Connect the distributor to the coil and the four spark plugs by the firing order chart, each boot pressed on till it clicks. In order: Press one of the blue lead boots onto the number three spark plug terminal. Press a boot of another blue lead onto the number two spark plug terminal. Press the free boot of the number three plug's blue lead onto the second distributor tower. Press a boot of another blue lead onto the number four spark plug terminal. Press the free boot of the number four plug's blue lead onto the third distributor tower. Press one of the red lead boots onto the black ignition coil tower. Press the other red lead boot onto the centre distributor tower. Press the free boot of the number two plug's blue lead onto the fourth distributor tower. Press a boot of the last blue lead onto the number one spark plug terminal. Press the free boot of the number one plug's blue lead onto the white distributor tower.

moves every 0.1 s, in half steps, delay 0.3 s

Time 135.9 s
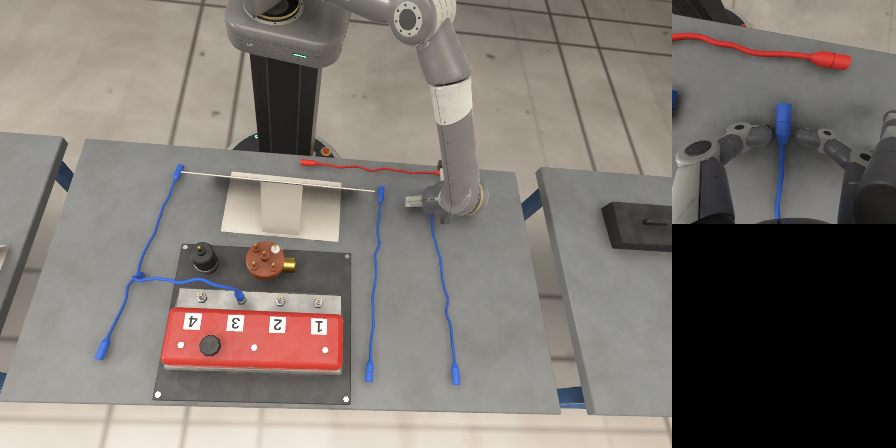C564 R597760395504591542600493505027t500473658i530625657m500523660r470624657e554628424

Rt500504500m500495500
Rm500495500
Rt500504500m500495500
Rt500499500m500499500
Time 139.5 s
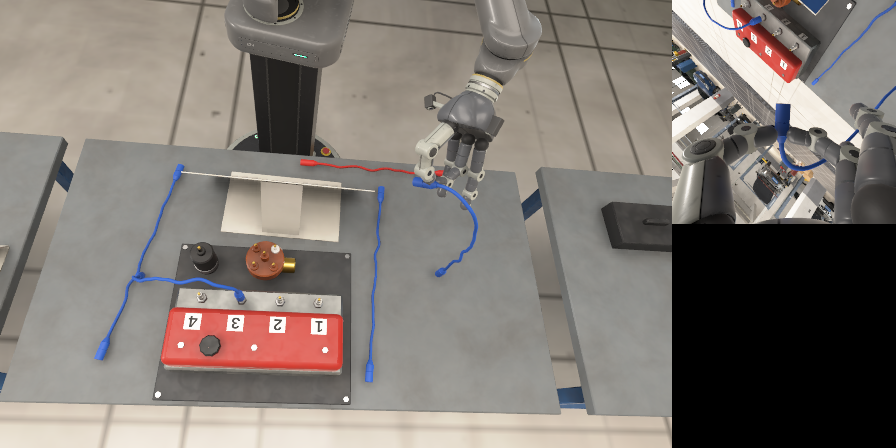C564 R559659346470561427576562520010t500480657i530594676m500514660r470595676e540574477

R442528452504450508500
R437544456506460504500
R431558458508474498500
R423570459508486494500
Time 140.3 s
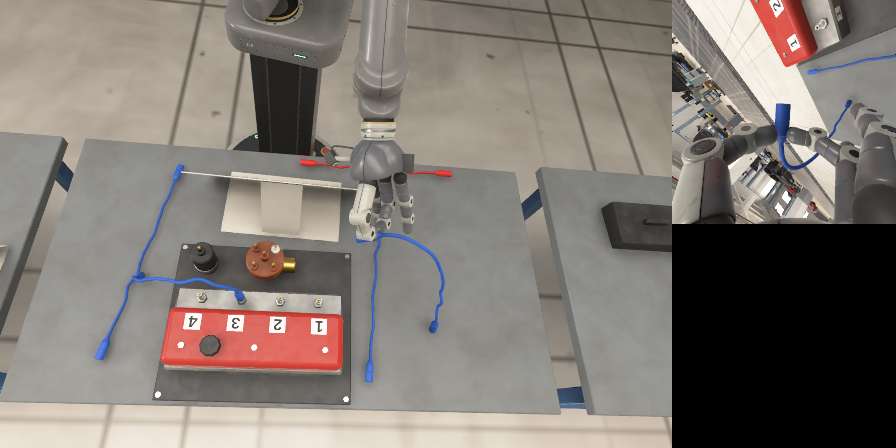C564 R532675326508566426556559558010t500480658i530594676m500514660r470595676e526569456

R423588466507518484500e503550416
R427592468507518484500
R433592470508518486500
R437594470508518486500
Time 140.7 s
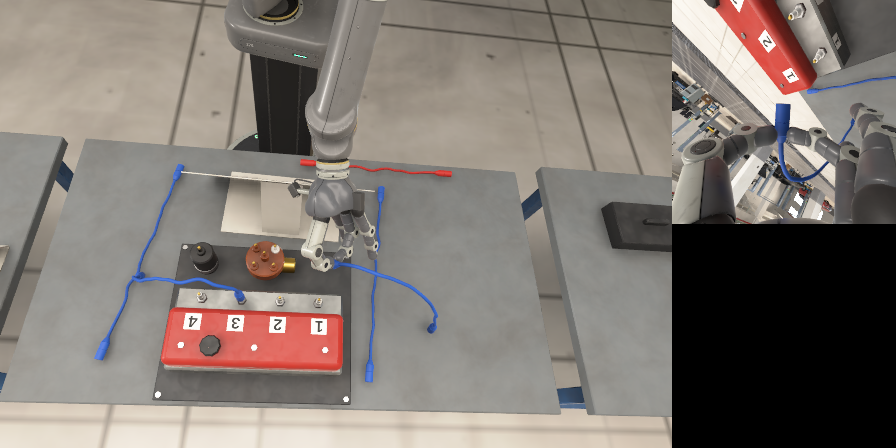C564 R515694318508570429568548555010t500480658i530594676m500514660r470595676e527579437

R451582474506514488500
R467566481504510492500
R482548489502506496500
R492534492
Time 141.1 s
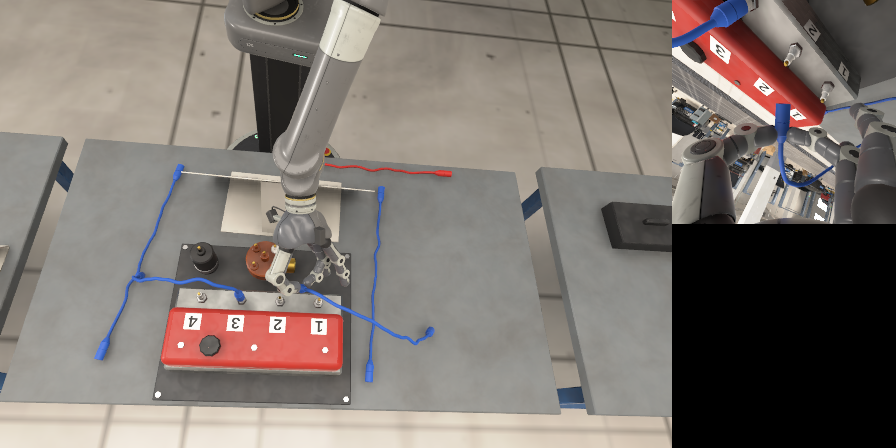C564 R502714311507573432579537548010t500480658i530594676m500514660r470595676e525591420

R496520496500502500500t500516490m500473481r500499500
R498508498t500513492i500497502m500478485r500497501
R500500500t500509495i500494503m500483489r500495502
Rt500507496i500496502m500486492
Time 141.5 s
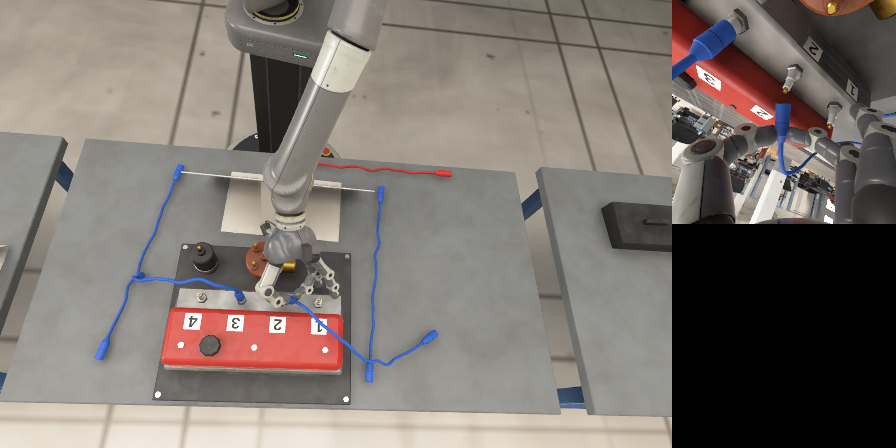C564 R499722309506573432582536546010t500480658i530594676m500514660r470595676e525598415

Ri500499500r500499500
Ri500503499r500502499
hold
hold
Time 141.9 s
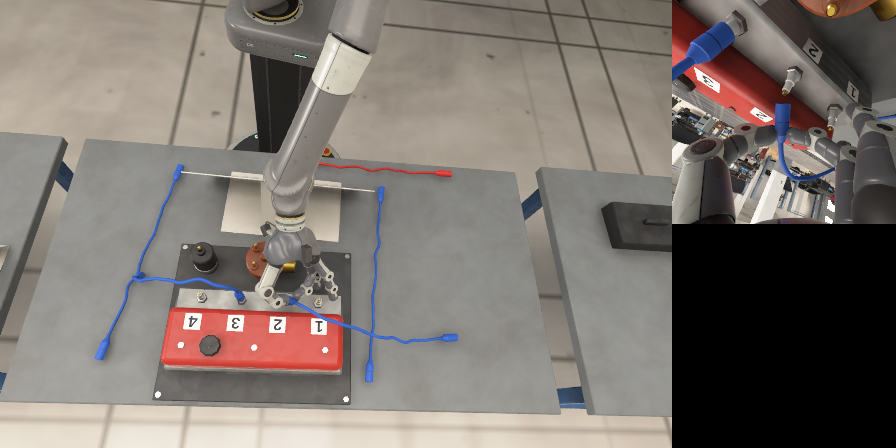C564 R499723309506573432582536545010t500480658i530590678m500513660r470591678e526598415

hold
Ri500501499r500501499
hold
hold
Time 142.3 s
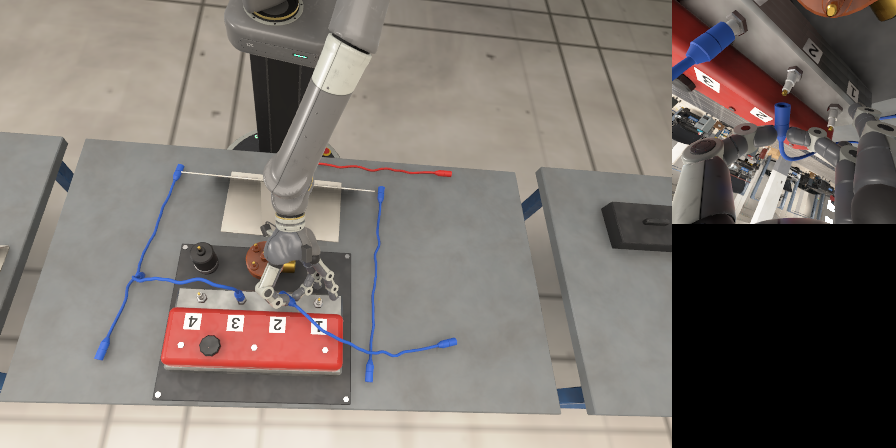C564 R499723309506573432582536545010t500479658i530593677m500513660r470593677e526598415

hold
hold
hold
hold
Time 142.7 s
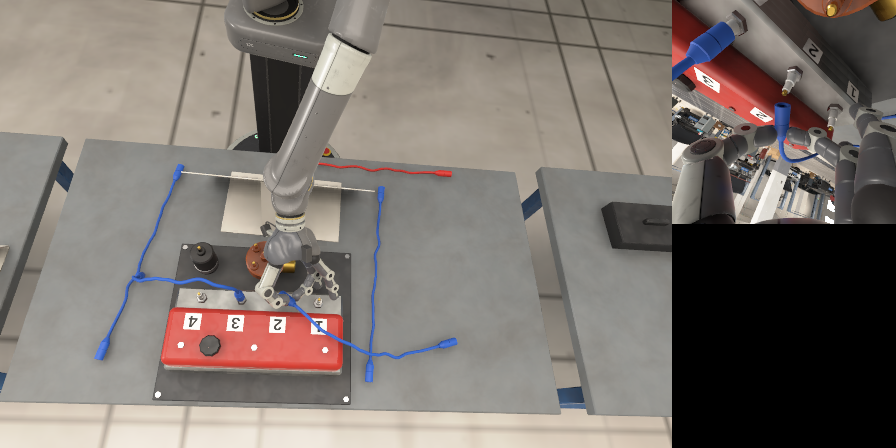C564 R499723309506573432582536545010t500479658i530594676m500513660r470594676e526598415

hold
hold
hold
hold
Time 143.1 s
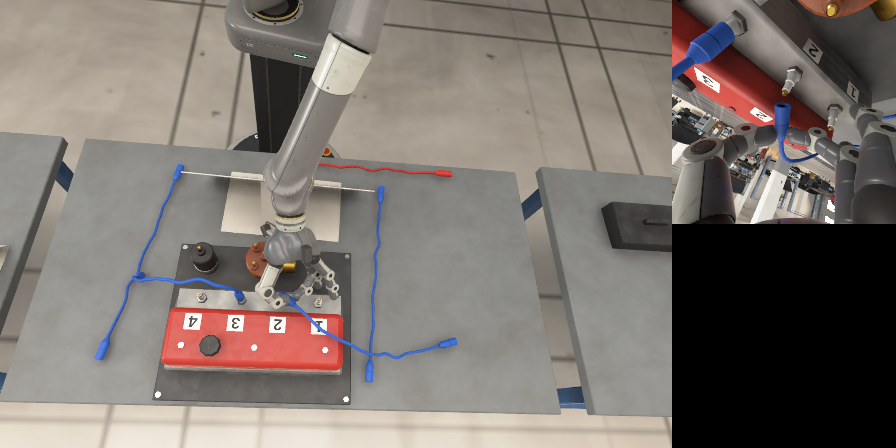C564 R499723309506573432582536545010t500479658i530594676m500513660r470594676e526598415

hold
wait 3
R500498500500494498500
R500496500500488494500
R500496502500484492500t500509495m500485491r500501500
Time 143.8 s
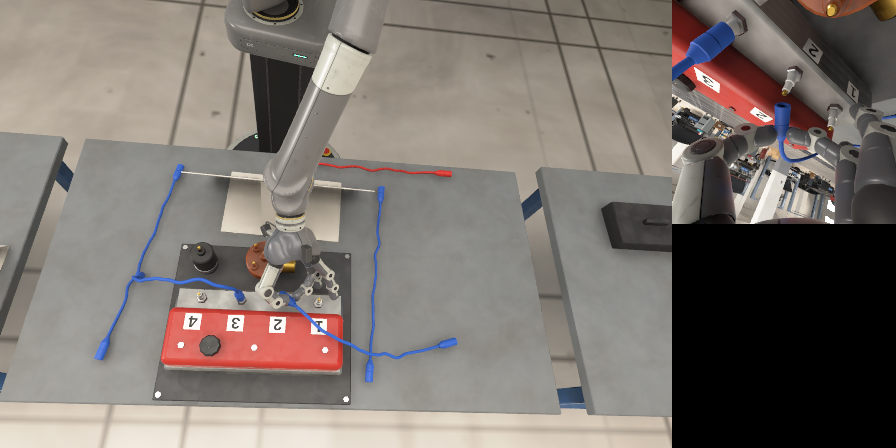C564 R499723309506573432582536545010t500479658i530594676m500513660r470594676e526598415

R500496504498480490500
R500496504498478488500t500508495m500486491
R498496502498476488500t500510495m500484490
R498496502498474486500t500512493m500481487
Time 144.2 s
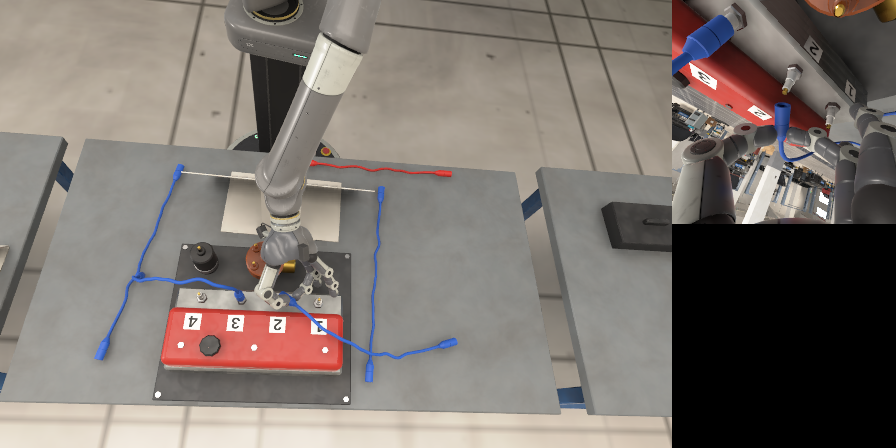C564 R500722310515573433578533553010t500479658i530594676m500513660r470594676e519597412

R498498502497474484500t500513492m500478485e453510472
R498498504495474484500t500515491m500476483
R498500504495476484500t500517489m500474481
R496500502497476484500t500518489m500473480
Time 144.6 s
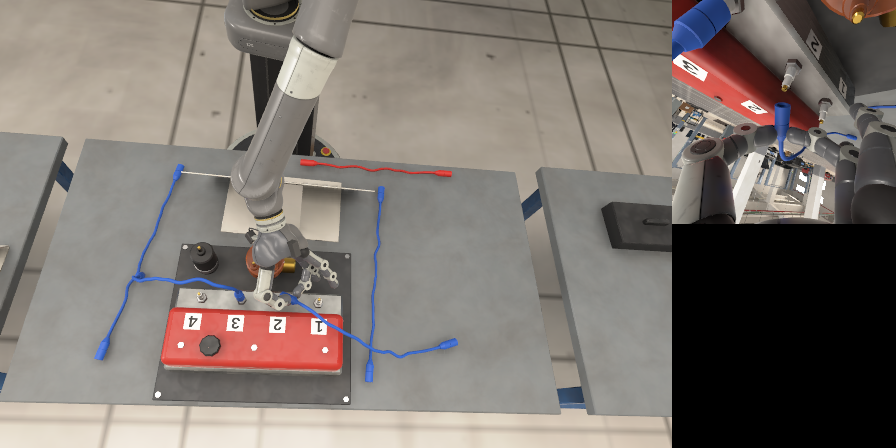C564 R500721310533569436571527566010t500479658i530594676m500513660r470595676e509597407

R496502502497476484500t500520488m500470479
R494502502497480484500
R496502502497484484500
R496502500498488486500
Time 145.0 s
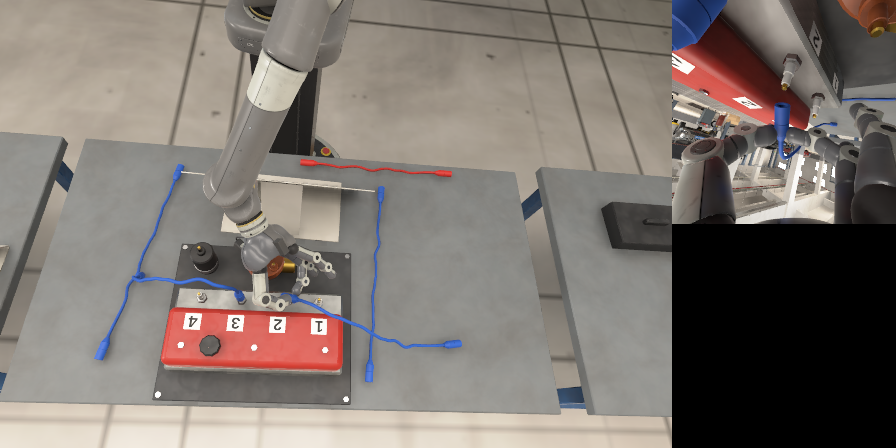C564 R500721311552563442560521577010t500479658i530594676m500513660r470595676e498601401

R498500498498494486500t500519488i500499501m500476484r500498501
R498500500t500516490i500495502m500481488r500494502
Rt500512493m500486493
Ri500498501r500498501
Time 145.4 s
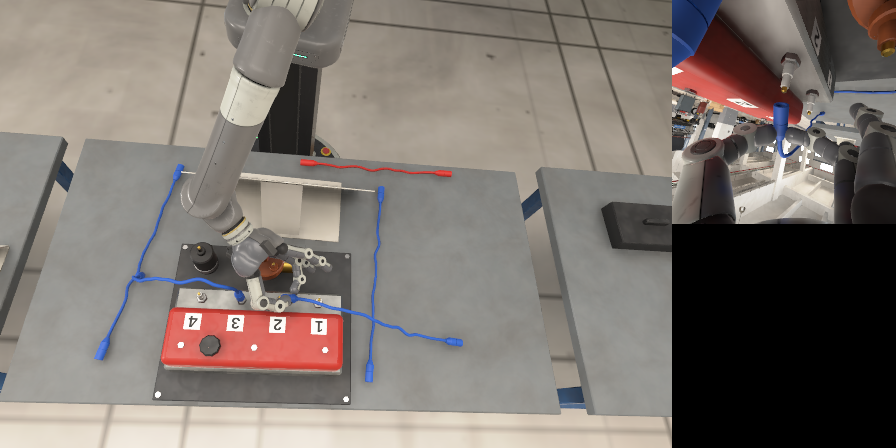C564 R500721311564556447554517583010t500479659i530594676m500512660r470595676e490605397

Ri500502499m500486492r500502499
hold
Ri500503499r500503499
hold
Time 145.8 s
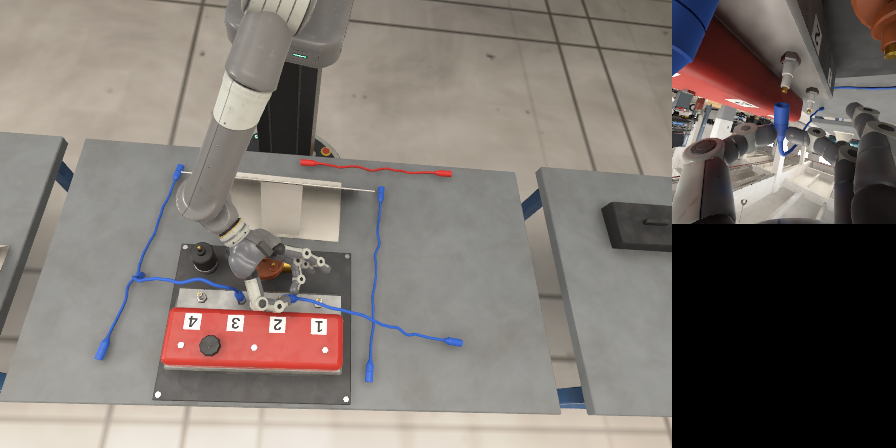C564 R500721311565554447554516583010t500479659i530591678m500512661r470590678e489605397

hold
R494506502
R490510506
R490512506
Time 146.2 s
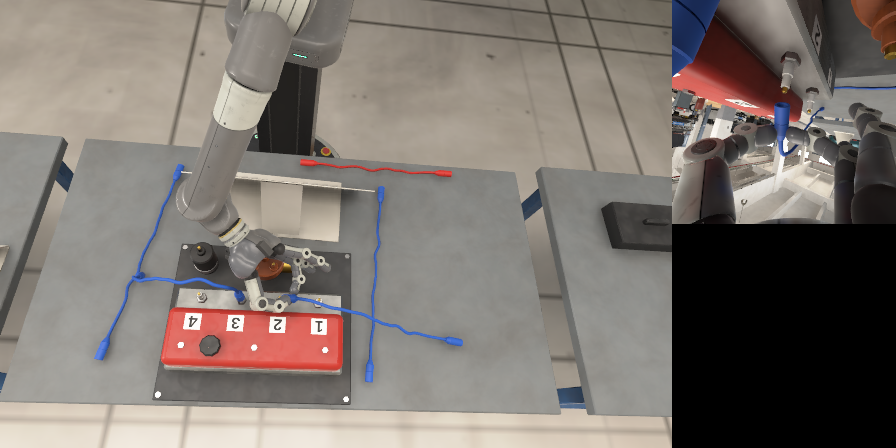C564 R500721311565554447554516583010t500479659i530594677m500512661r470594677e489605397

R492510504
R492510502
R492512502
R492508502502504500500
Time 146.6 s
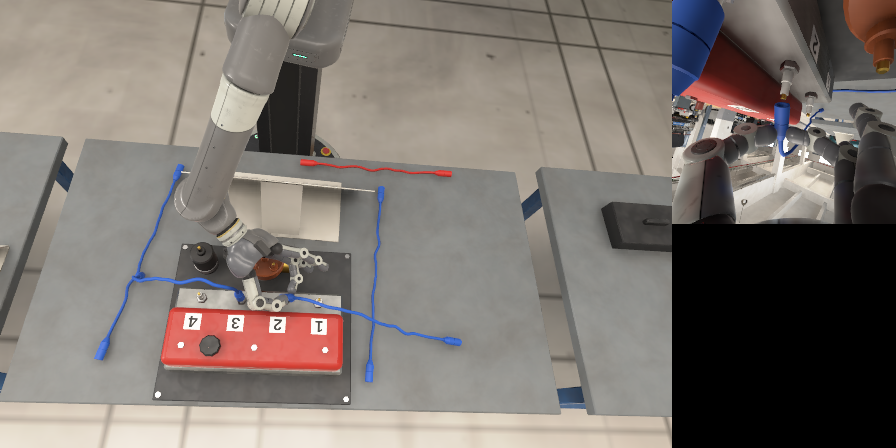C564 R498723312565554447554516583010t500479659i530594677m500512661r470594677e488607396

R494502502504508502500
R492500500506510506500t500513492m500482489r500501500
R490500500506512506500t500514491m500479487
R490500500508514506500t500516490m500476484
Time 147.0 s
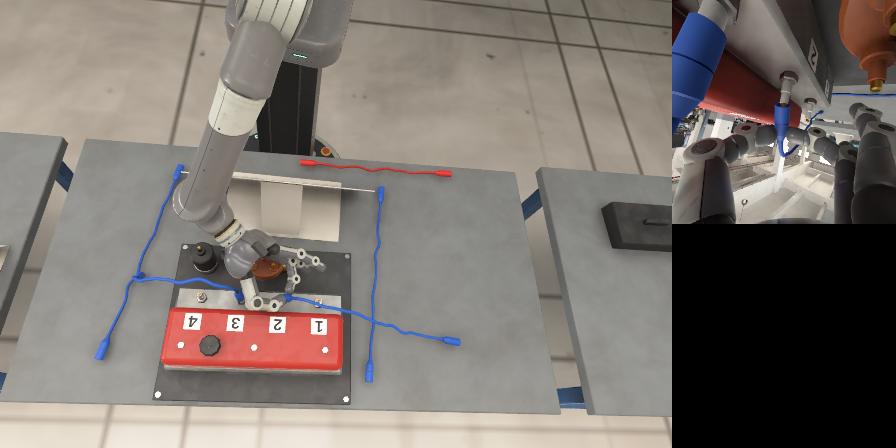C564 R497725312564554446556515582010t500480659i530594677m500513661r470594677e488607396

R490500502508514506500t500518488m500474481
R490500502504510506500t500519487m500471479
Rt500520486m500470477
hold
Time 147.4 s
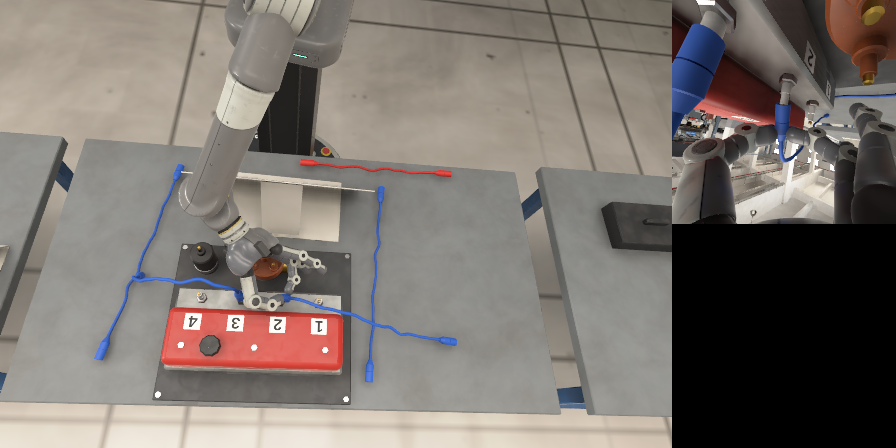C564 R496725312558559444562513577010t500480659i530594677m500513661r470595676e492604398

hold
hold
hold
hold
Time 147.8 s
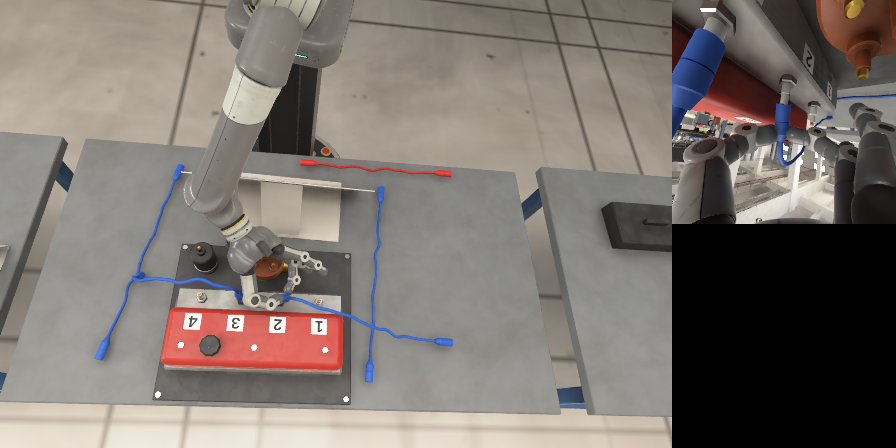C564 R496725313555561443564513576010t500480659i530594677m500513661r470595677e493604399

R490502504504506504500
R490500506506510506500
R488500506508512506500
R488502506508512508500
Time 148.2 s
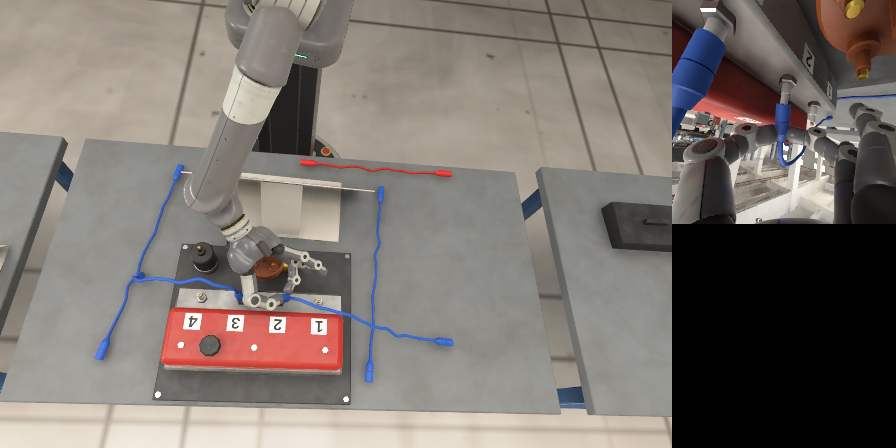C564 R496725313555561443564513576010t500480659i530594677m500513661r470595677e494603399

R488502506510514508500
R488502506510514508500
R488502506510514510500
R488504506510516510500
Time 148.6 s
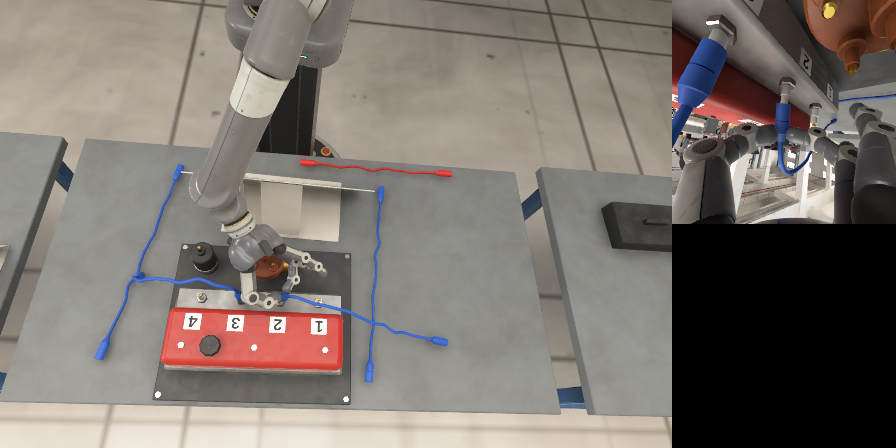C564 R494725313547566442570512571010t500480659i530594677m500513661r470595677e498600402

R490504504510516510500
R494502502510516510500
R498500500510516510500
R496498502510516510500e537494517
